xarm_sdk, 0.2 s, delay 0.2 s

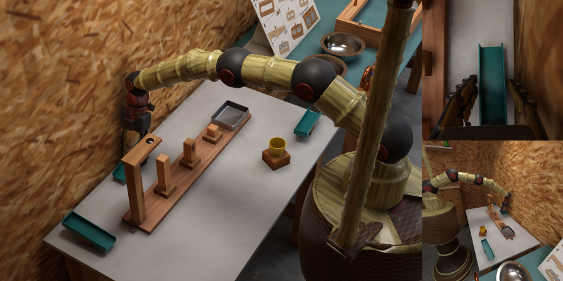R 777 274 29, -9 25 -96, 95 32 0, 64. Base. Camera -448 1014 1415, 55 -49 -68, -67 -74 0
arm.set_servo_cartesian([777.0, 274.5, 29.1, -179.9, -15.6, 108.8])
arm.set_gripper_position(412)
base.move(0.0, 0.0, 0.0)

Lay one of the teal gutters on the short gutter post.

arm.set_servo_cartesian([776.4, 274.6, 27.8, -179.8, -15.6, 108.8])
arm.set_gripper_position(154)
